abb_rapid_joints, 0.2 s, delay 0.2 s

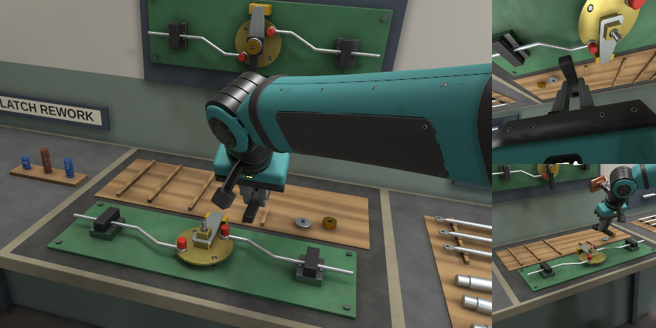R joints -49 -19 125 -27 57 61, 429 292 112, 49 -1 -87, 1 100 0, 17. Camera -165 187 480, 87 18 -45, 23 -97 5
MoveAbsJ [-48.7,-19.0,124.8,-26.8,56.8,61.0], vmax, fine, tool0;
g_MoveTo 17.1;

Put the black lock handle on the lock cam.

MoveAbsJ [-63.1,-16.4,123.9,-29.6,62.1,75.7], vmax, fine, tool0;
g_MoveTo 0.1;
